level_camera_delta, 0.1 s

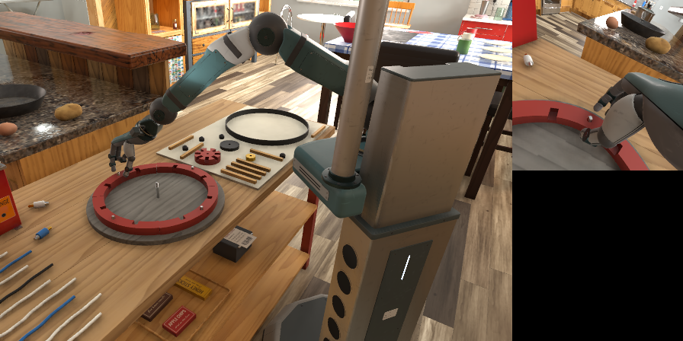R -381 565 971, -19 94 -29, -85 -1 53, 22, tips 15 21 124, 15 72 126, 7 44 74. Base. Camera 617, 2 49 87, 100 -5 0

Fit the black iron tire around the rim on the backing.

R534490511516483494485t500510500i501490500m499500500 B500500500
